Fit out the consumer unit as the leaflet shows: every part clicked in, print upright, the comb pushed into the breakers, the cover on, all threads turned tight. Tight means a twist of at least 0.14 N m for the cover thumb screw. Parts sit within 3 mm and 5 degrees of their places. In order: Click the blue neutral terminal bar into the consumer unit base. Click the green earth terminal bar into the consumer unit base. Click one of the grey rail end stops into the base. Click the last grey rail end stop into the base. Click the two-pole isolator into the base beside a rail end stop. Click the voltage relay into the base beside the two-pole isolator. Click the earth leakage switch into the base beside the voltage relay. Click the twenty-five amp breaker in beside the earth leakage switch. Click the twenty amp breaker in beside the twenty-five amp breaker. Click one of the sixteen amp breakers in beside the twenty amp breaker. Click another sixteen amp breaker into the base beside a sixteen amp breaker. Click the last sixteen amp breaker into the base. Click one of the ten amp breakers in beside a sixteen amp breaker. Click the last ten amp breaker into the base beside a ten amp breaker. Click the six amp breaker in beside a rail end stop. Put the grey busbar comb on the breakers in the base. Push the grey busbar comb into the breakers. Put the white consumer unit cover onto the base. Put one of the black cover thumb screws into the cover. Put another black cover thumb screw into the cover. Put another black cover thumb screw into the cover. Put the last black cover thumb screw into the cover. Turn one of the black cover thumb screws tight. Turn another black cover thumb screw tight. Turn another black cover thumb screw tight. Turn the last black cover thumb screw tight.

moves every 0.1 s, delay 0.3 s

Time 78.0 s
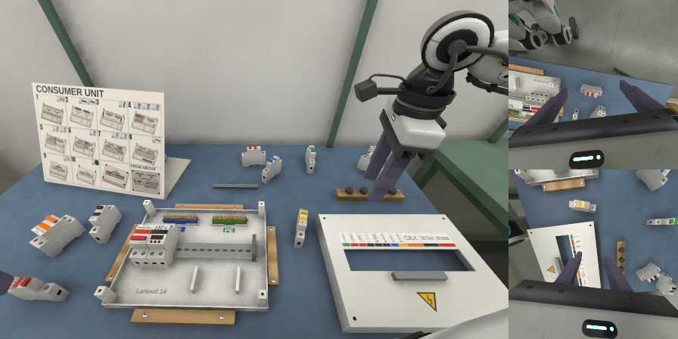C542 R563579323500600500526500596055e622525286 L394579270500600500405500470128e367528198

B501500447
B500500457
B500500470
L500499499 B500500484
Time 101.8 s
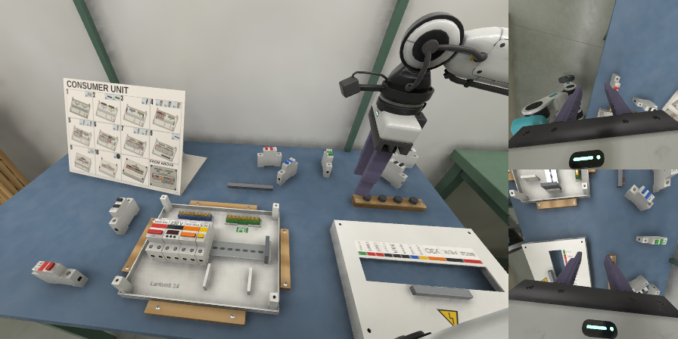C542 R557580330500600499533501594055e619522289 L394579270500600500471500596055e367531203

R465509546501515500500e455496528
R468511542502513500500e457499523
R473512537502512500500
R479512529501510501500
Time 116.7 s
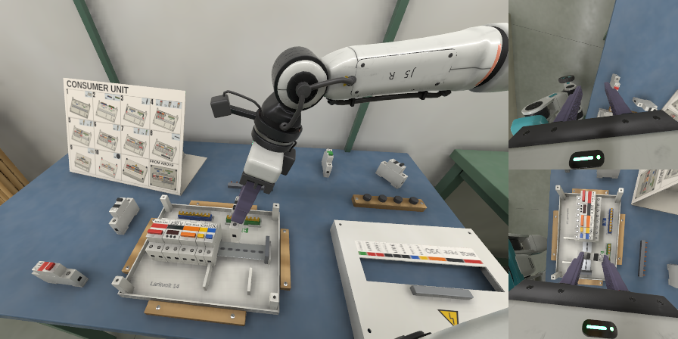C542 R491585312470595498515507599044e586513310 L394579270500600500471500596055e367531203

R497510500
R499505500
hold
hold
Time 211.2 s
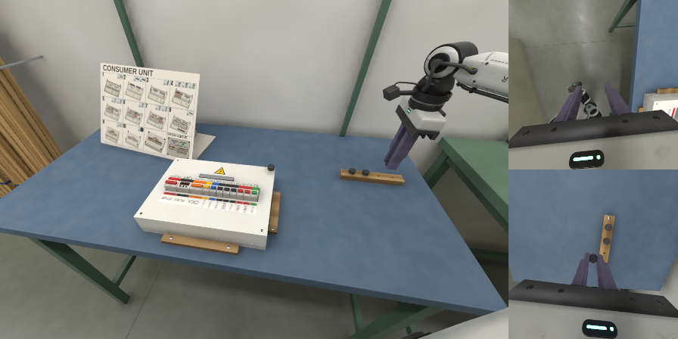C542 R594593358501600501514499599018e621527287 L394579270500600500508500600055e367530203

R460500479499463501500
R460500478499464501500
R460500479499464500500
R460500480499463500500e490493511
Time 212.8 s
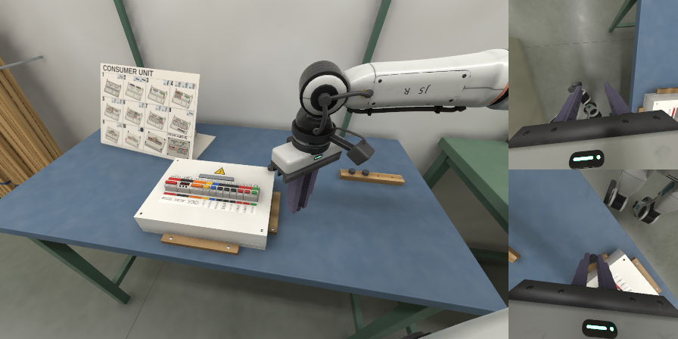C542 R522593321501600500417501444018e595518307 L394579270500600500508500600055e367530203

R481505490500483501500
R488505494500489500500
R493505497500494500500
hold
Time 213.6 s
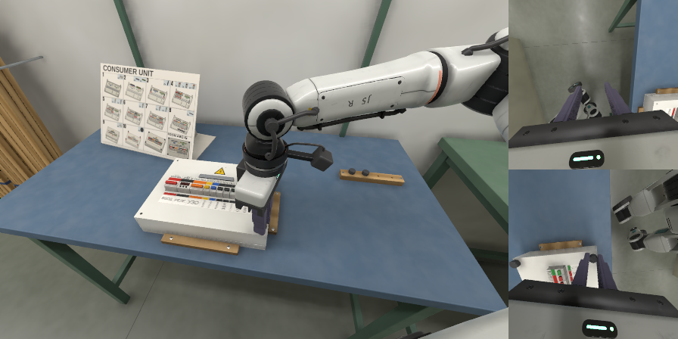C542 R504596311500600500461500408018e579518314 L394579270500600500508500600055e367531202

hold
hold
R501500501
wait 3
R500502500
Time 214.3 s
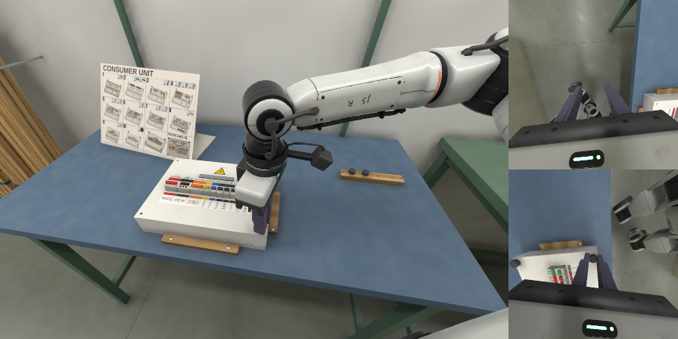C542 R504596312500600500461500408018e578518314 L394579270500600500508500600055e367531202

R500503500
R500503500
R500503500
R500503500
R500503500
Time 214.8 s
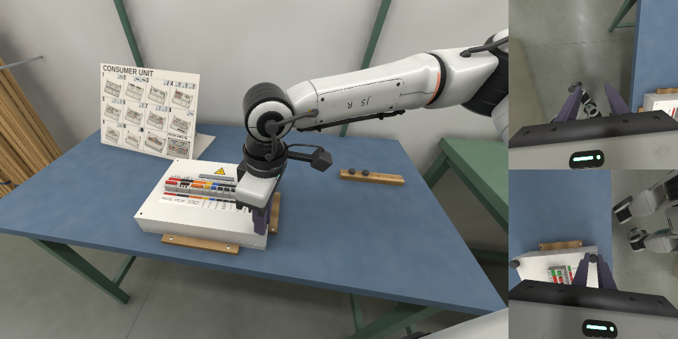C542 R504597312500600500461500408018e578518314 L394579270500600500508500600055e367531202

R500504500
R500504500
hold
R501501501500501501500
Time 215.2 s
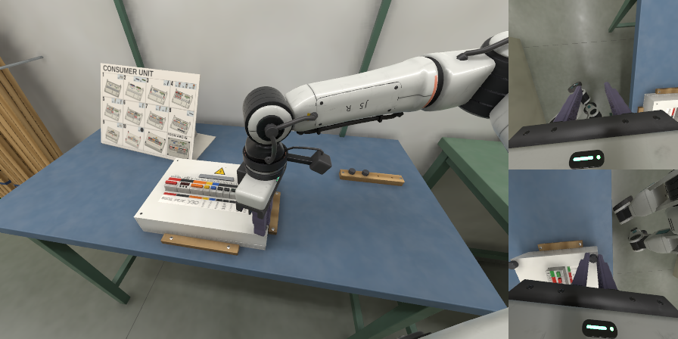C542 R504598312500600500461500408018e578519314 L394579270500600500508500600055e367531203

hold
R501501501500500500500
R501501501500502500500
R501501501500513500500
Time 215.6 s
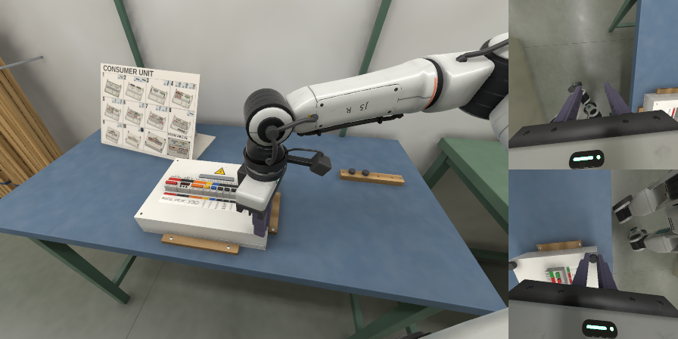C542 R504599312500600500461500408018e579519314 L394579270500600500508500600055e367531203

R500501501500527499500e498494499
R501501501500540500500
R501501501500550500500
R501501501500555500500e498493499
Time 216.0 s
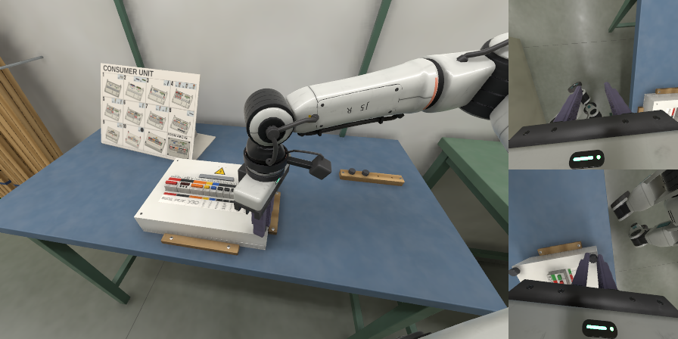C542 R504599312500600500448500415018e579519314 L394579270500600500508500600055e367530203

R501501501500555500500
R501501501500555500500
R501501501500555500500e498493498
R501501501500555500500
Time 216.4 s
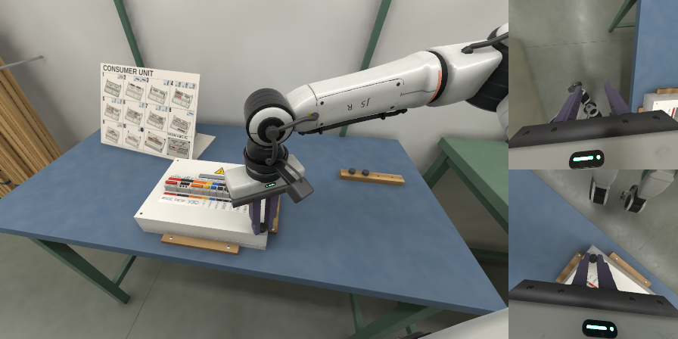C542 R504599312500600500403500474018e578516314 L394579270500600500508500600055e367531203

R501501501500555500500
R501501501500555500500e499493498
R501501501500555500500
R501501501500556500500e498491497
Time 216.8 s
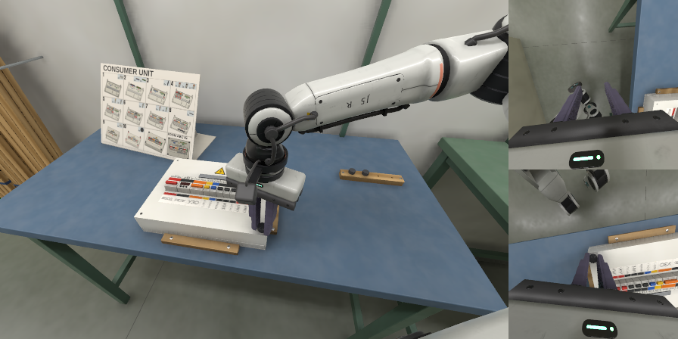C542 R504599312500600500411500546018e577513313 L394579270500600500508500600055e367531203

R501501500500556500500
R501501500500555500500
R501501500500555500500e497490497
R501501500500555500500
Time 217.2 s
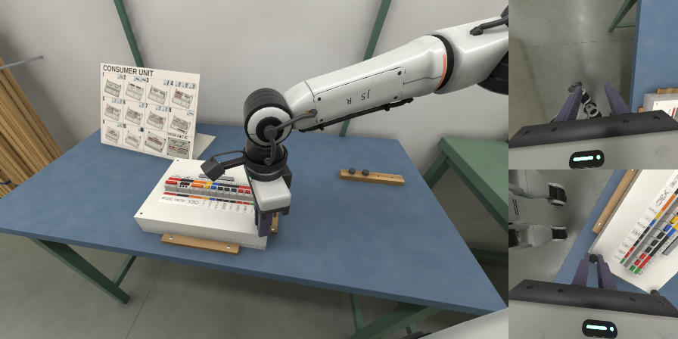C542 R504599312500600500486500599018e576510312 L394579270500600500508500600055e367530203

R501501500500554500500
R501501500500554500500e496489495
R501501500500555500500
R501501500500555500500
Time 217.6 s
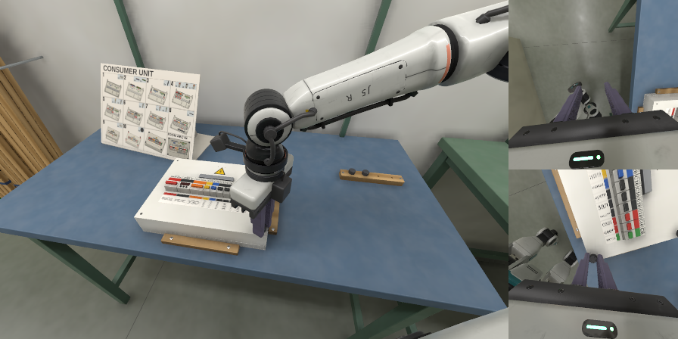C542 R504599312500600500565500576018e575506311 L394579270500600500508500600055e367531203

R501501500500555500500
R500501500500554500500e493486494
R500501500500554500500
R500501500500555500500
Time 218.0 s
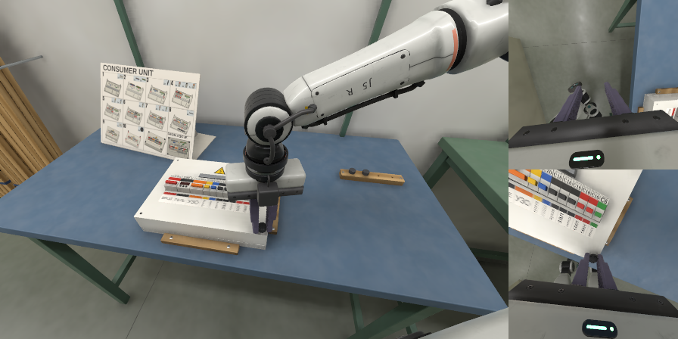C542 R504599312500600500600500501018e573501309 L394579270500600500508500600055e367530203

R500501500500553500514
R500501500500542500500
R500501500500528500500
R500501500500514500500
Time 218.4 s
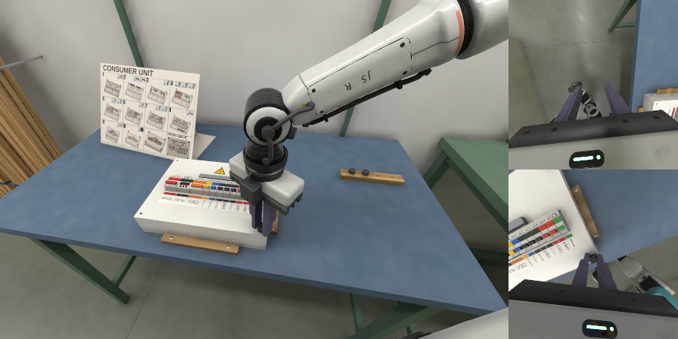C542 R504599312500600500568500426018e570496306 L394579270500600500508500600055e367530203

hold
hold
R500500500500500500500
hold
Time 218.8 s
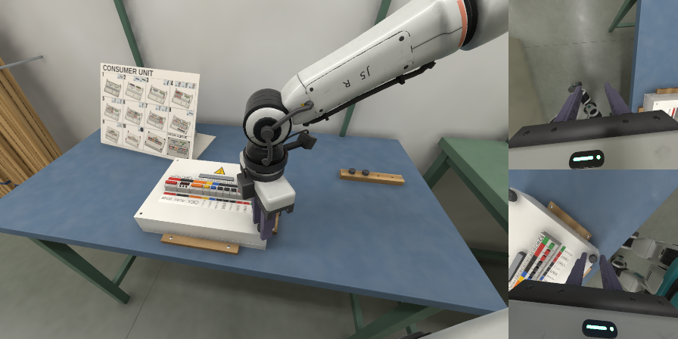C542 R504599311500600500537500407032e568493304 L394579270500600500508500600055e367530203

hold
R500490501
R500480500
R500473500
R500471500
R500477500
R500486500
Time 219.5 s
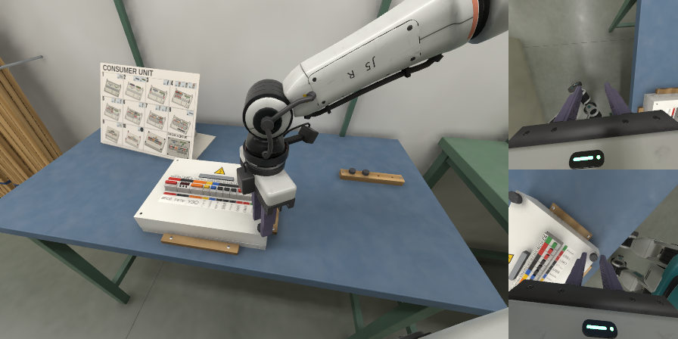C542 R504595312500600500537500407032e570491303 L394579270500600500508500600055e367530202

R500494500
hold
hold
hold
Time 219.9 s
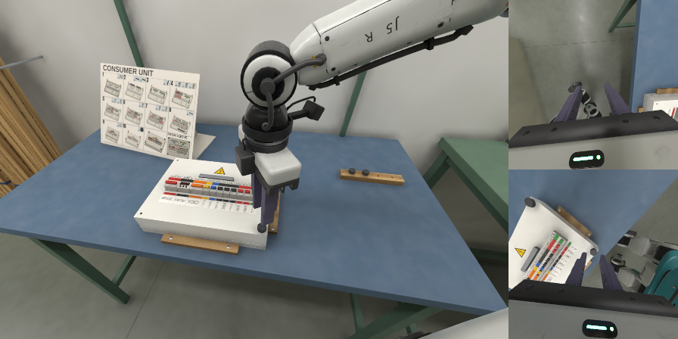C542 R504585312500600500537500407032e573488300 L394579270500600500508500600055e367530203

hold
B505500504
B517500514
B532501527
B544502537
R498501502 L498501501 B549502540
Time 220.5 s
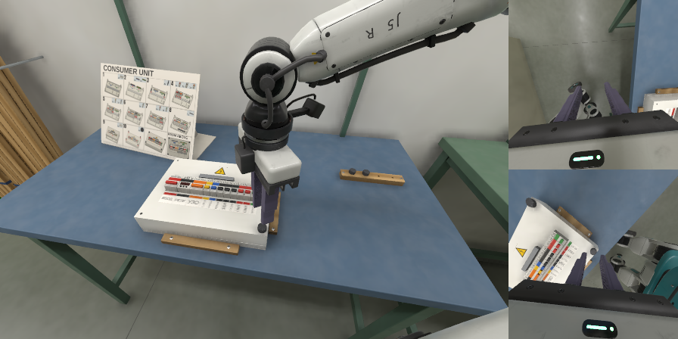C542 R504584312500600500537500407032e573488300 L394579270500600500508500600055e367531203

B544501537
B532500527
R501499498 B516500514
L502499499
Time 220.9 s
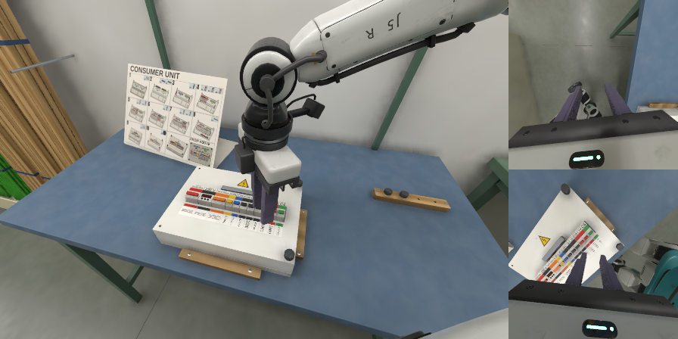C542 R504584312500600500537500407032e573488300 L394579270500600500508500600055e367530202

hold
hold
hold
hold
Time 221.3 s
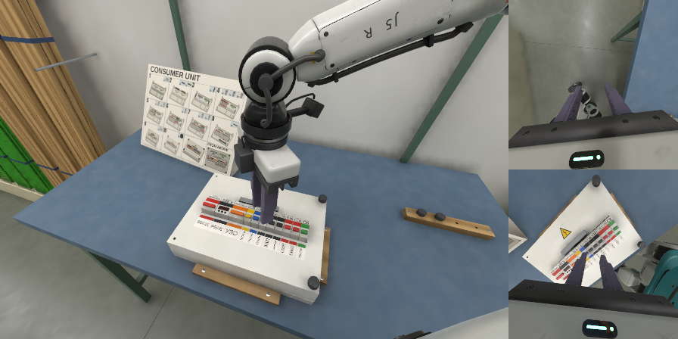C542 R504584311500600499537499407032e573488300 L394579270500600500508500600055e367530202

hold
R507501501500496500500
R515502502500491500504
R528503504500484500500
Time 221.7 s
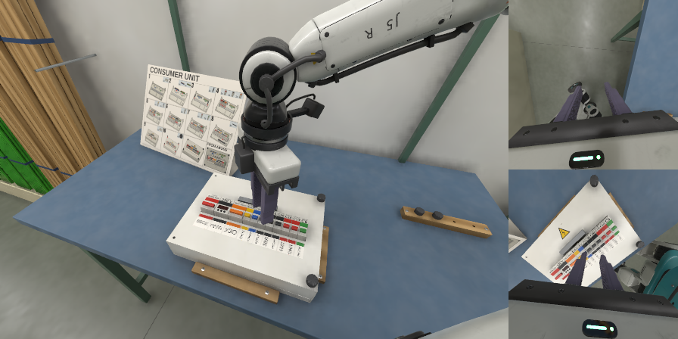C542 R504584312500600500537500407032e573488300 L394579270500600500508500600055e367530203

R539505506500476500500e543520499
R546506507500472500500e552531498
R549506507500471500500e555539494
R550506507500470499500e551536487
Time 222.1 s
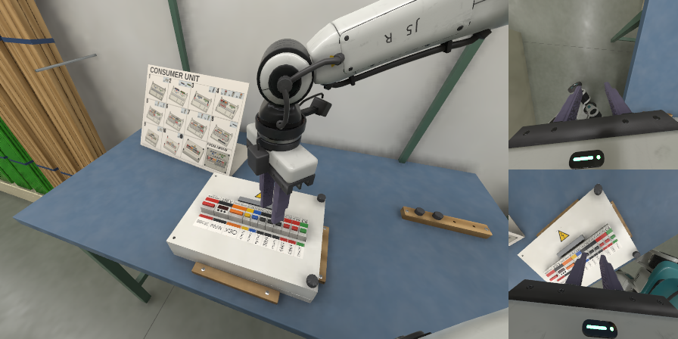C542 R511585313500600500550500413036e580490300 L394579270500600500508500600055e367530203

R550507507500469499500e546535481
R550506507500469499500e543537477
R551506508500470499500e538535474
R551506508501470499500e533531470
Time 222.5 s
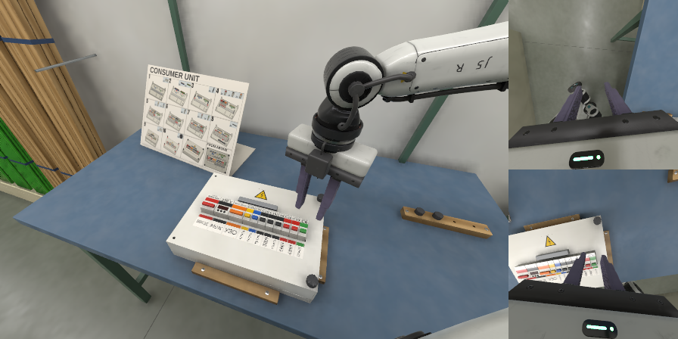C542 R530587315499600500579501439036e604506296 L394579270500600500508500600055e367530202

R550506508501470499500
R550506508500470499500
R550506508500469499500
R550506507500469499500
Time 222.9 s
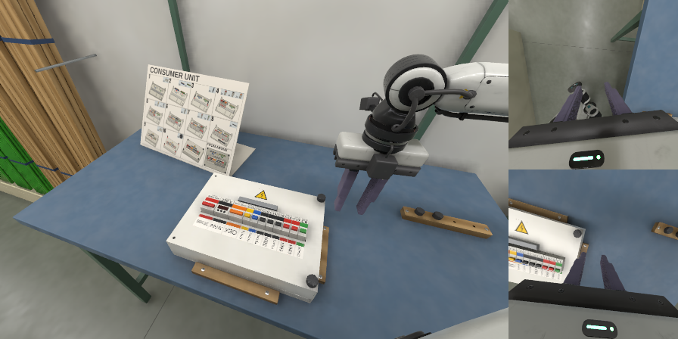C542 R555591319499600500599501487036e622522284 L394579270500600500508500600055e367530203

R551506507500470499500
R551506508500470499500
R550505509500470499500
R550506509501470499500
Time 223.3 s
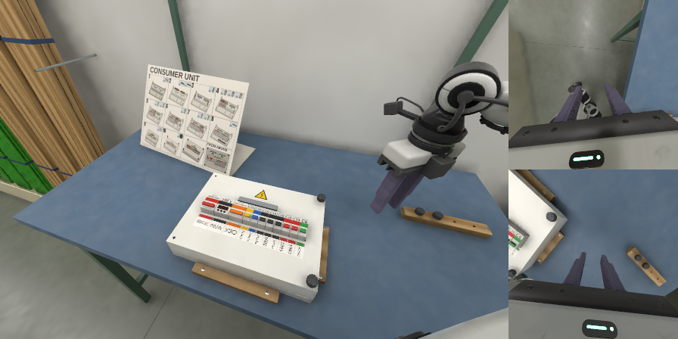C542 R574593322499600500596501529036e631535270 L394579270500600500508500600055e367530203

R549507508501470499500
R544508507500473499500
R538510507500477499500
R530511506501482499500
